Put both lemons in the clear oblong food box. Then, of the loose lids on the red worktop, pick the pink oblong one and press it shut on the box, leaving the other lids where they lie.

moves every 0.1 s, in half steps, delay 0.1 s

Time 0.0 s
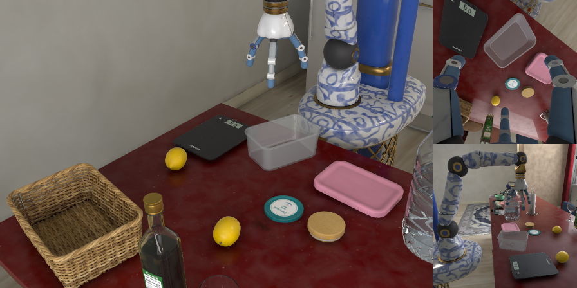C532 R530624540500600500574500433142t500418647i571541647m429541647e575569607

hold
R485508500500504500500t500506500i495497500m505497500
R459520500500510500500t500512500i490494500m510494500
R433532500499518502500t500505501i494496502m506496502
R413542500499524502500t500516503i479488504m521488504
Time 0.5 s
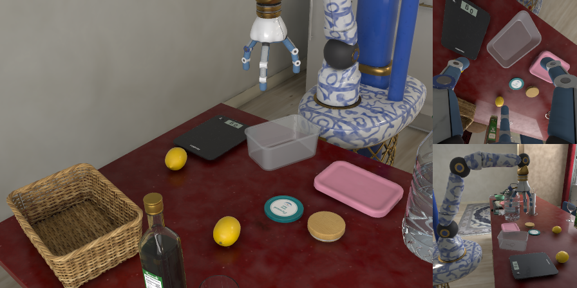C532 R524627540500600500570500429130t500427647i563536647m437536647e573570606

R405546499499526502500t500500499i498499499m502499499
R402546500497526501500t500498498i502502497m498502497
R402548500497526501500t500496499i506504498m494504498
R402548500498526504500t500514501i483490500m517490500
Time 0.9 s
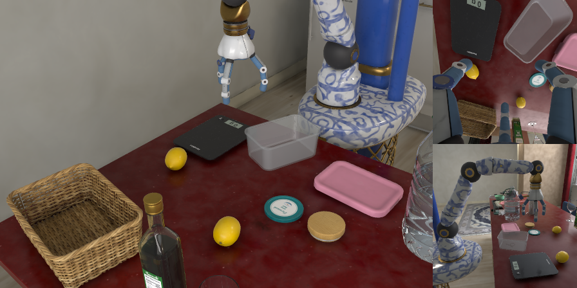C532 R503637540500600500555500416122t500429647i559534647m441534647e562575599

R402548500498526504500t500501499i501501499m499501499
R402548500498526504500t500497499
R403548498498526504500
R405552499497526501500
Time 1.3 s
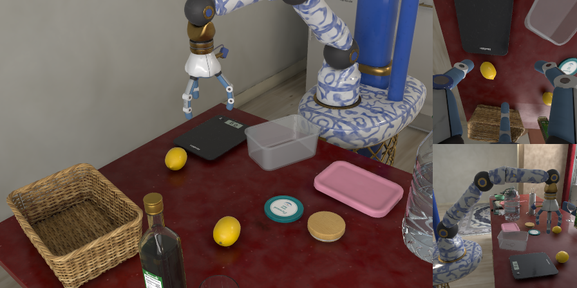C532 R482648540499600499537500407119t500431647i558534647m442534647e548587592

R411560499497526501500
R420570499498526504500i501500500m499500500
R442570497498520504500
R466562498497512501500
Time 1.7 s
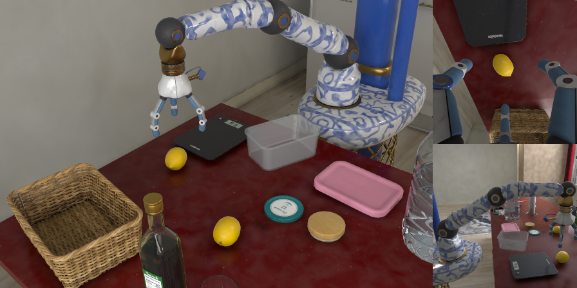C532 R463662539498600499519499402124t500430647i560535646m440535646e533605586

R486540498497506501500
R496516498
hold
hold
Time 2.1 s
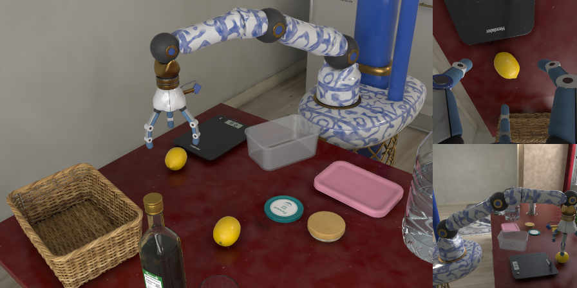C532 R460670539498600498515498401124t500430647i561535646m439535646e530611586

hold
R500502500t500501500i499499500m501499500
R503522499502490501500t500506500i494497500m506497500
R505544498503482499500t500512500i490494500m510494500
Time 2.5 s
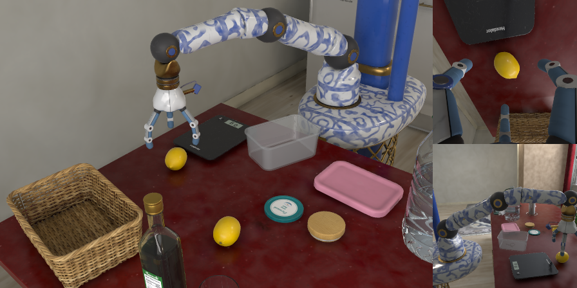C532 R460671539497600498516498401123t500431647i560535646m440535646e530610586

R503558497501480498500i489494500m511494500
R501562498501484498500t500507499i489494500m511494500
R500552500t500504499i489494500m511494500
R500538500500498500500t500504500i489494500m511494500
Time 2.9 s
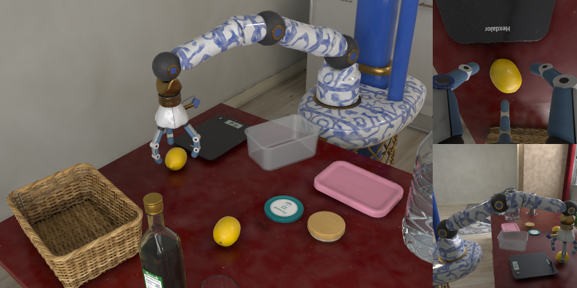C532 R461683539499600499528499404095t500443646i547527646m453527646e529612585

R502520501t500506500i489494500m511494500
R500506500t500508500i490494500m510494500
Rt500509500i490494500m510494500
Rt500511500i496497500m508495500
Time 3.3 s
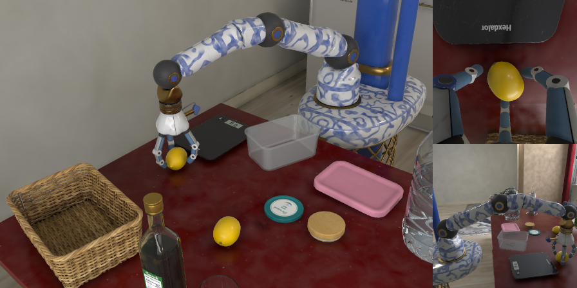C532 R461687539499600499529499404071t500450646i534520646m465521647e528613585

Rt500512500i496498500m504497500
Rt500512500i495498500m501500500
Rt500501500
Rt500501499i499499499
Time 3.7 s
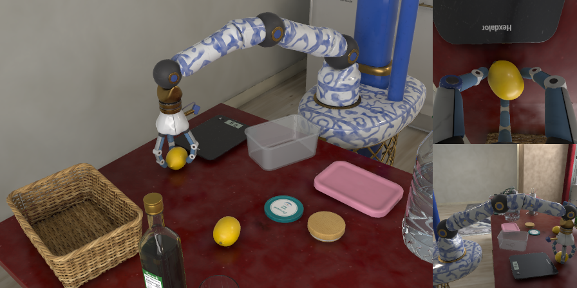C532 R461687539499600499529499404064t500459647i534520647m465520647e528613585

Rt500506499i493495498m508495498
Rt500511498i487492496m514492496
Rt500514497i484490495m517490495
hold
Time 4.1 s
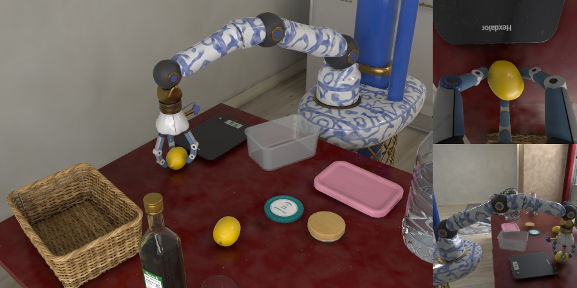C532 R461687539499600499529499404062t500459647i533519647m467519647e528613585

R500496500
R500476500
R502452501
R508426501504498500500
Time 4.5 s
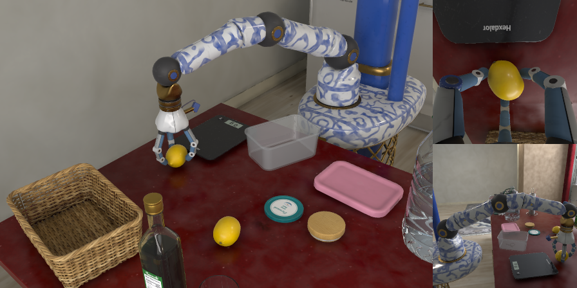C532 R461684539499600499529499404061t500460646i532519647m468519647e529613585

R518410503508494497500
R539414506509494495500
R561426509509496495500
R581450513509496495500
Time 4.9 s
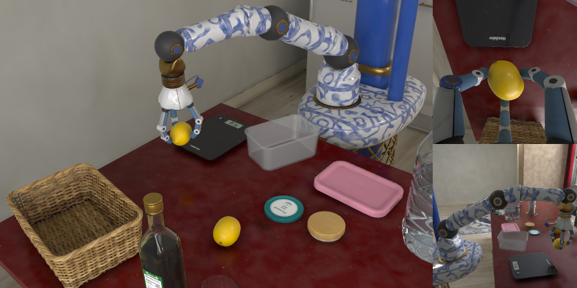C532 R467666540501600504532504405060t500460646i532519647m468519647e532608585

R594474514509494493500
R598492516509494493500
R600500515509494493500
R603502514509494493500
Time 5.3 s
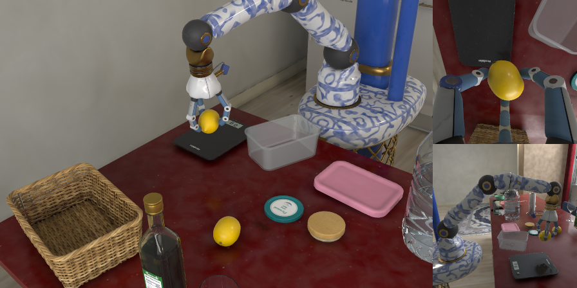C532 R488661543504599511536509407060t500460646i532519647m468519647e545591588

R600502515509494493500
R598502514509496495500
R600500515509496493500
R600500515509496493500
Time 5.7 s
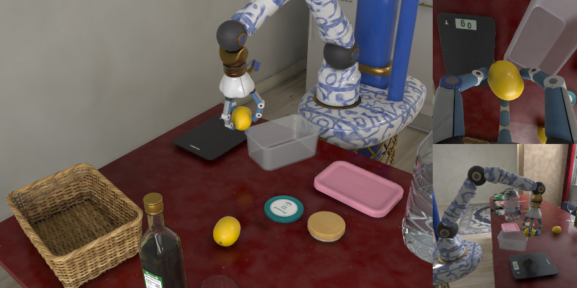C532 R511661546507598517540513409060t500460646i532519647m468519647e558580593

R598502514509494493500
R600502515508494492500
R595502512508496492500
R579502510507496494500
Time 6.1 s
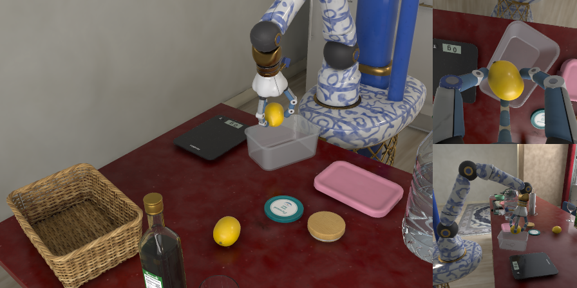C532 R533662550510597524545517412060t500460646i532519647m468519647e569574598

R556500507506498496500
R529500504
R510500502502500496500
hold
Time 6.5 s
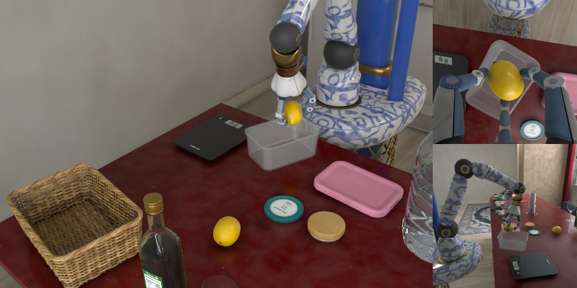C532 R543662552512596527546519413060t500460646i532519647m468519647e573572600

hold
R505524498501500498500
R510550498
R505566498499500497500
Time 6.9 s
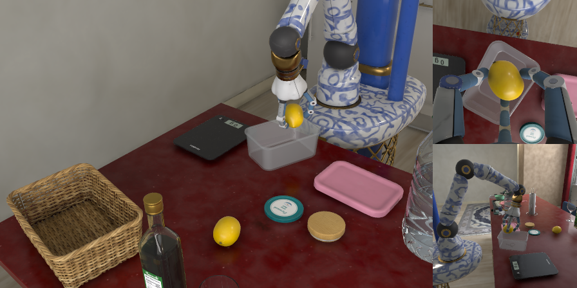C532 R544666551513595528546519413060t500460646i532519647m468519647e573572599

R502574501499500497500
R500566500
R500554500
R500542500
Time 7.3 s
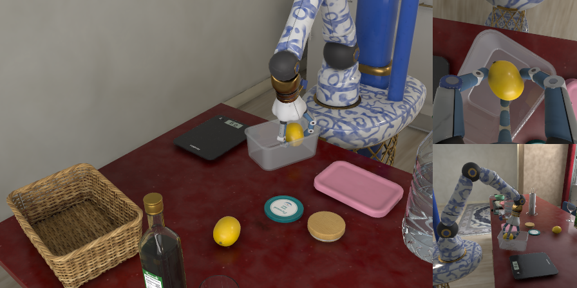C532 R545681551515595528547518413060t500460646i532519647m468519647e569575594

R500530500
R500516500
hold
hold
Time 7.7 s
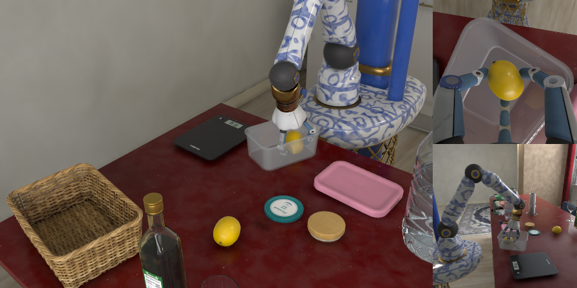C532 R545686551515595528547518413060t500460646i533518646m468518646e567577591

Rt500511498i486493496m513493496
R500496500t500505499i494497498m505497498
R499476502t500498500i502502500m497502500
R500452504t500496500i505503500m495503500
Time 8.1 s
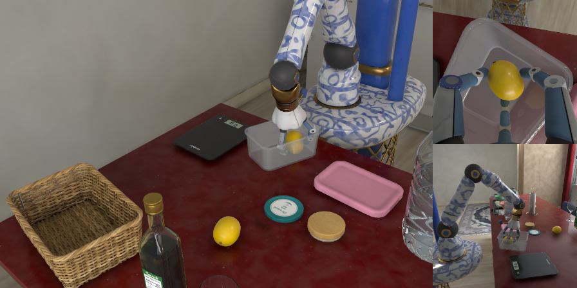C532 R544685551515595528547518413062t500460647i533519647m467520646e567577591

R499430508i505503500m495502500
R497420507i504502500
R498430506i501501500m498501500
R498448506
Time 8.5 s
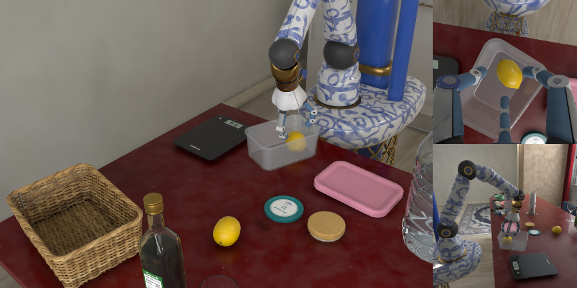C532 R544670553514595527547518413072t500456646i538522646m462522646e571573597

R498472504m501500500
hold
hold
hold
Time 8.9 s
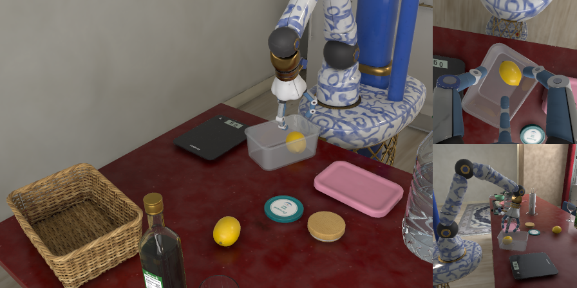C532 R544665553514595527547518413072t500456646i538522646m462522646e573572600

hold
R496472494496502505500t500497500i503501500m497501500
R490446483490506509500t500492500i507504500m492504500
R477448457485508511500t500487500i512507500m488507500
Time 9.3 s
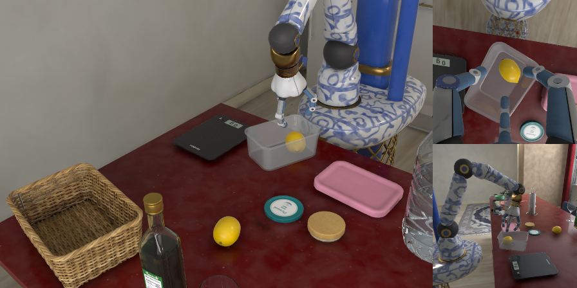C532 R543661552513596525545517412075t500454647i539523647m461522646e573571601

R462464427482510512500t500484500i515508500m485509500
R453482410482512512500t500483500i516509500m484509500
R451492407479512513500t500487500i512507500m488507500
R451498405477510512500e482524455
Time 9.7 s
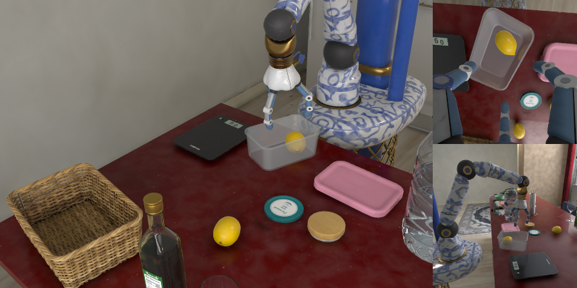C532 R534654535505599511537509407115t500435647i557533647m443533647e572573598

R451502405477510512500
R449502404477512514500
R448500404477512514500
R449500404477510512500
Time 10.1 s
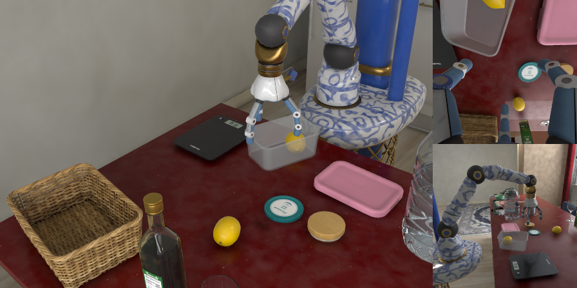C532 R523654514497600495528496404124t500430647i561535647m439535647e567579588

R449502404476510511500
R449502404476512511500
R449502404476512511500
R449508404476510511500
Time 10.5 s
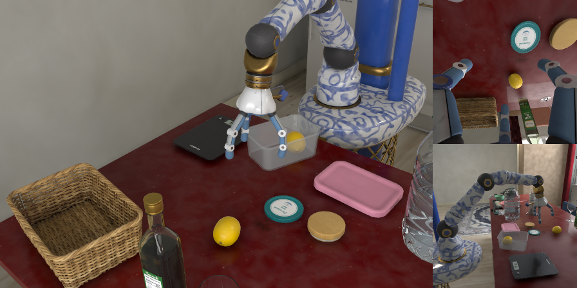C532 R512654493488597480521483404124t500430647i561535647m439535647e561589577

R452518410475510509500
R459546424475510509500
R467572440476510509500
R480572461482506507500
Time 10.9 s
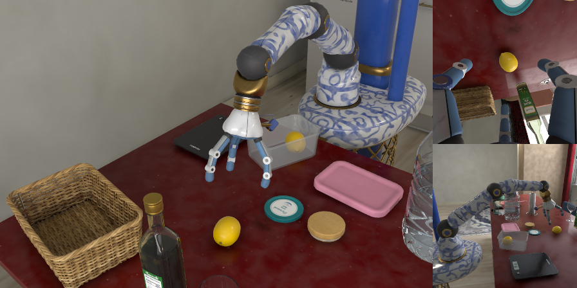C532 R502661474480591465515468407124t500430647i561535647m439535647e556603567

R490558478488504503500
R495534491
hold
hold
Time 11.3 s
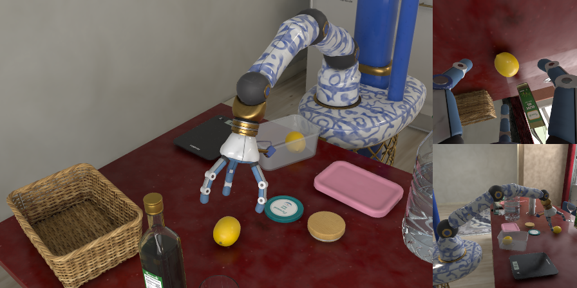C532 R499672470476588459513461409124t500430647i561535647m439535647e555606565

hold
R498524490501494503500t500508500i496498500m505497500
R496546479504488506500t500513500i491495500m509495500
R492554473504488506500t500512500i490494500m510494500
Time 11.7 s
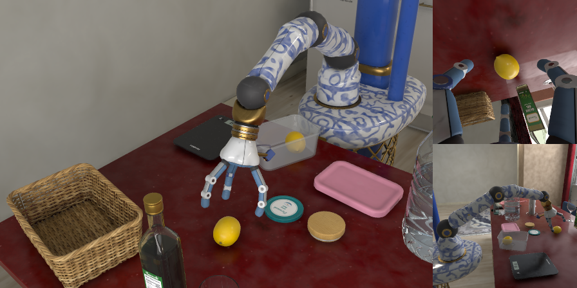C532 R499675468477588459517462409118t500435647i559534647m442533647e554608564

R489554474503490503500i490494500m510494500
R489546480i490494500m510494500
R491534485t500503500i490494500m510494500
R495516491497500501500t500505500i490494500m510494500
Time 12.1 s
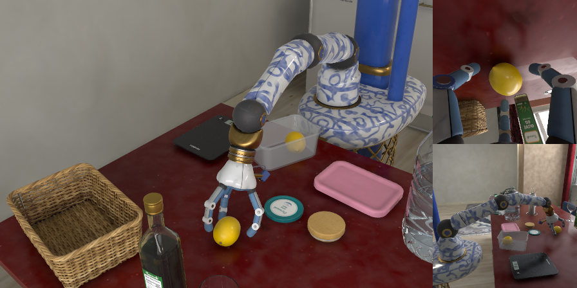C532 R497686463477589460523465409092t500444647i546527647m454526647e551620559

R499504497t500508500i490494500m510494500
Rt500508500i490494500m511494500
Rt500509500i489494500m510494500
Rt500512500i495497500m505497500
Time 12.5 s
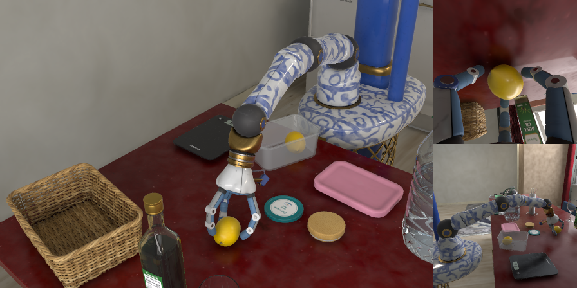C532 R497687462477588459523464410069t500453647i534520647m465520647e551623559

Rt500512500i495497500m501500500
Rt500501500i496498499m504498499
Rt500504498i489494497m511494497
Rt500508497i484490495m517490495
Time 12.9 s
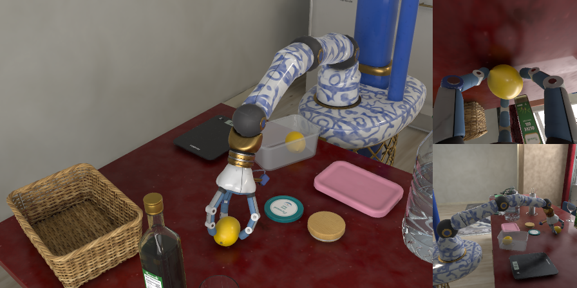C532 R497687462477588459523464410063t500460647i532519647m464520647e551622559

Rt500512497i481490494m520489494
Ri482490494m519490495
hold
R499496502
R502476505
R506450511501502498500
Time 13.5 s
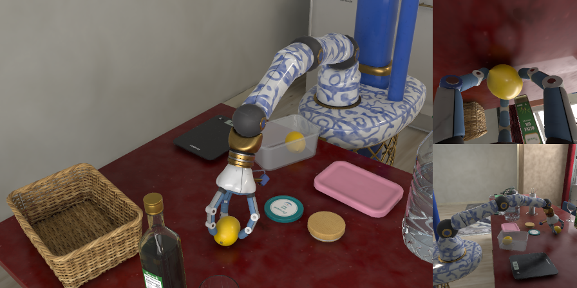C532 R497687462477588459523464410059t500461646i531517647m466518647e551622559

R513424521501510494500
R516410533499518491500
R522412551498520488500
R528426566498520488500
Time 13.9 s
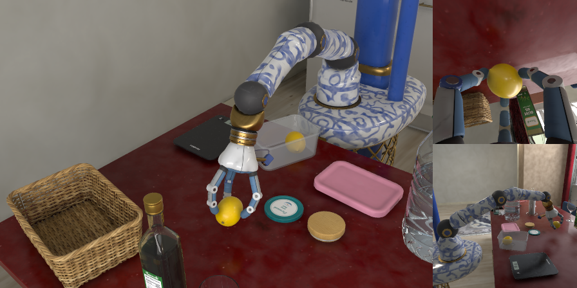C532 R499673467477589461514463408059t500461646i531517647m467518647e553611563

R532452583500520489500
R536472594501520487500
R536488598501522487500
R536498600503522488500
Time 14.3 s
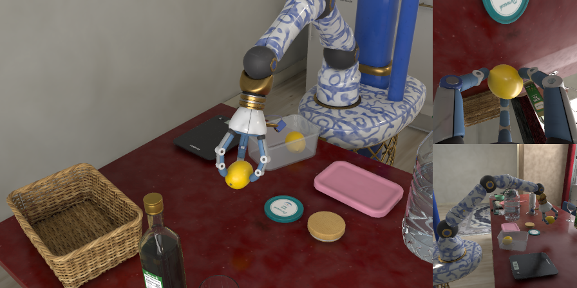C532 R506661484479590463497461408059t500461646i531517647m467518647e561590577

R537502601503520488500
R538502599501520487500
R536502598502522490500
R536502598502522490500
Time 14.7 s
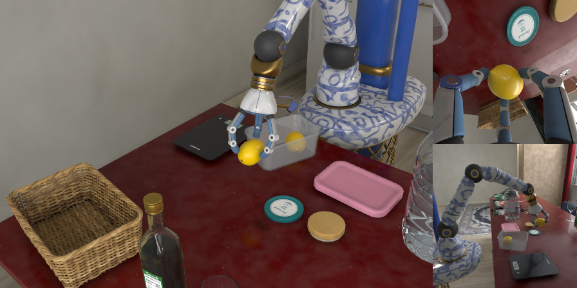C532 R514661507481592466479462410059t500461646i531517647m467518647e569576592

R538502599503520488500
R536502600503520488500
R534502599502522490500
R535500596502522490500
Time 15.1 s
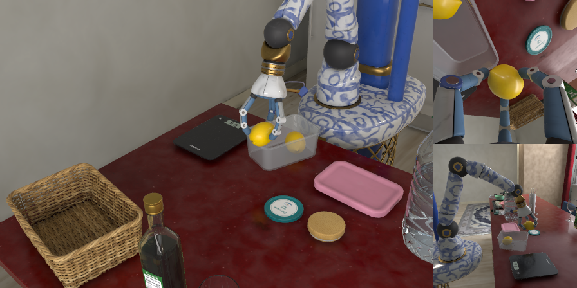C532 R522661529482593469462464415059t500461646i531517647m467518647e578568607

R530500578502518490500
R519502556503512493500
R509502530
hold
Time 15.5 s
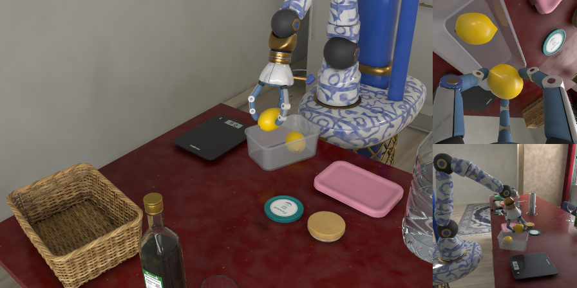C532 R529662546484595472448467421059t500461646i531517647m467518647e585565620

hold
hold
R501522498
R501550498
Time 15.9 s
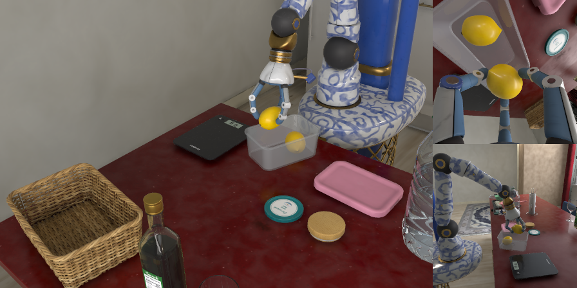C532 R529662547484595473448468421059t500461646i531517647m467518647e586565620

R499566497
R498572499502500501500
R500566500
R500552500
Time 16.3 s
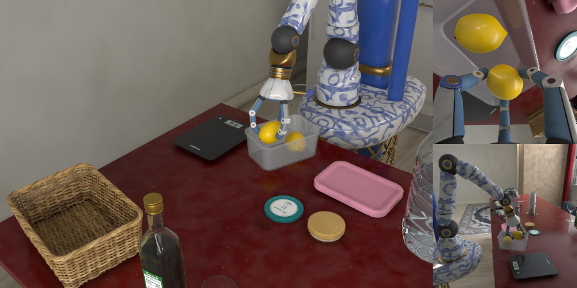C532 R529676547484595473448469420059t500461646i531517647m467518647e581567613

R501538503
R500530500
R500516500
hold
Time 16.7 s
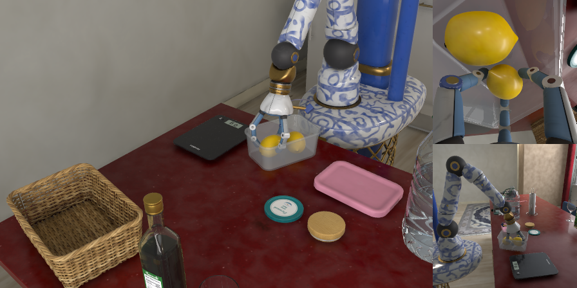C532 R529685547484595473448469420059t500461646i531517647m467518647e577569608

hold
hold
Rm517491495
R500494500t500507499i488494497m512494497
R501476498t500501500i498500499m503499499
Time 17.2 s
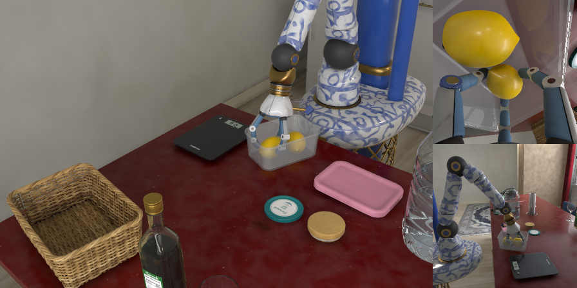C532 R529686547484595473448469420059t500461646i531517647m467518647e577569608

R502454496t500497500i505504500m497503500
R502432494t500497500i505505500m496503500
R502420494i505504499
R502432494i502502500
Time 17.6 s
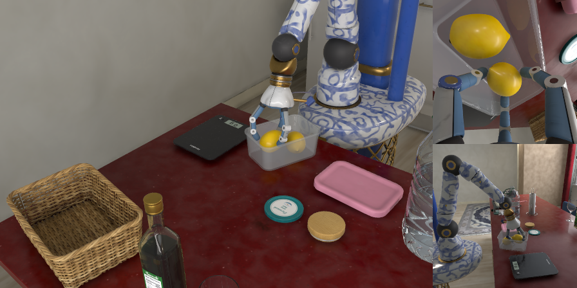C532 R529676546484595473448469420066t500458646i535520647m465520647e581567613

R502450494
R500472496
hold
hold
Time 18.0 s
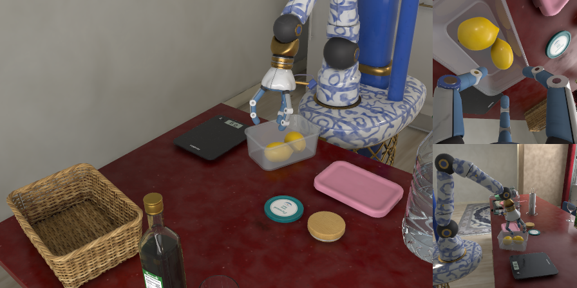C532 R530665545484595473448469420070t500457647i537522647m463521647e584566618

hold
hold
hold
hold
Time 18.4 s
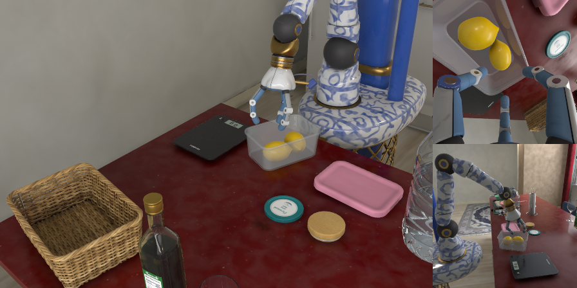C532 R530665545484595473448469420070t500457647i537522647m463521647e584566618

hold
hold
hold
R517488486502508496500t500495500i504502500m496503500
